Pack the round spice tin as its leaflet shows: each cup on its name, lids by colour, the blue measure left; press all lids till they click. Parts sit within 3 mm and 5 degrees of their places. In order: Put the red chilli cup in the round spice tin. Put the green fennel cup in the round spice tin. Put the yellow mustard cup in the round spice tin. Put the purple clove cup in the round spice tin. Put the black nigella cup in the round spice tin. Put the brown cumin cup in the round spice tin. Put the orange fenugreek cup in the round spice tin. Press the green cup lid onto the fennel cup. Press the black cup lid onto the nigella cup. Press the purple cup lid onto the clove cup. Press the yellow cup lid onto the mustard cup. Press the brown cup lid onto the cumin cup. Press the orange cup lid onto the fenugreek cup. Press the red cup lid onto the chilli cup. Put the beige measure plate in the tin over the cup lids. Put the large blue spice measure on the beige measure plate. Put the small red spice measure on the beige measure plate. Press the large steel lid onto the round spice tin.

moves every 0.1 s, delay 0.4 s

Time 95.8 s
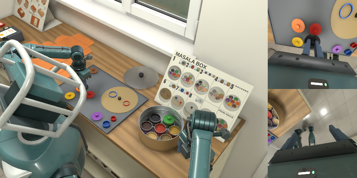C543 R547693362499600500544500410110e527659293 L433740508500600500574500432015e365671488

L547495478e551524512
L547496477e553520508
L547496477e553517504
L547495478
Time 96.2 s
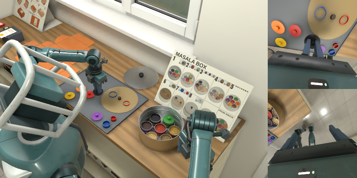C543 R547693362499600500544500410110e527659293 L457739497500600500574500432015e382684498

L548495478
L548496477
L547496477
L547496477
